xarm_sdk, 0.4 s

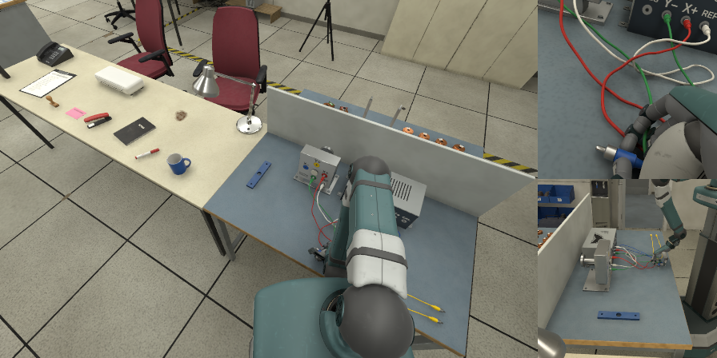R 365 -49 0, 23 35 -91, 67 -74 -12, 1, tips 18 34 107, 20 55 109, 6 44 64. Base. Camera 13 172 1010, 59 -1 -81, -1 -100 0
arm.set_servo_cartesian([365.3, -48.7, -0.2, -172.6, -23.8, 39.2])
arm.set_gripper_position(10)
arm.move_thumb(17.8, 33.7, 106.6)
arm.move_index(20.4, 55.4, 109.3)
arm.move_middle(6.3, 44.2, 63.6)
base.move(0.0, 0.0, 0.0)

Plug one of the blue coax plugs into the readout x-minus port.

arm.set_servo_cartesian([375.0, -76.3, 49.0, -168.1, -25.5, 27.3])
arm.set_gripper_position(0)
arm.move_thumb(18.0, 40.2, 103.1)
arm.move_index(20.5, 45.2, 103.7)
arm.move_middle(6.3, 44.6, 63.1)
